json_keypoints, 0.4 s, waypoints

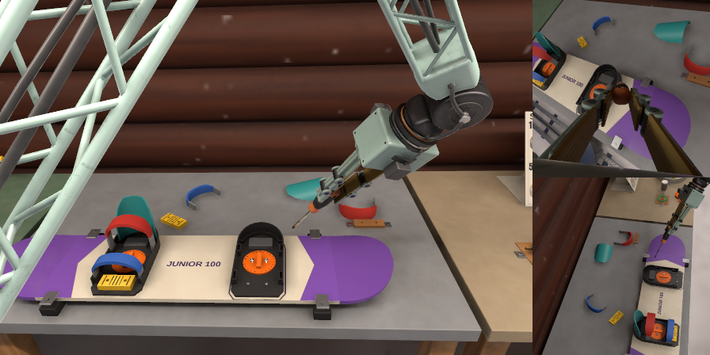R 616 -475 257, 40 46 -79, 34 -88 -34, 32. Camera -93 -367 717, 86 5 -51, 4 -100 -3
{"arm": {"points": [567.8, -530.4, 351.9, 606.7, -452.0, 265.8, 624.4, -497.5, 248.0]}}

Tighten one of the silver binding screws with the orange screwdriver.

{"arm": {"points": [586.7, -483.9, 377.7, 603.7, -423.3, 273.9, 630.5, -448.4, 270.2]}}
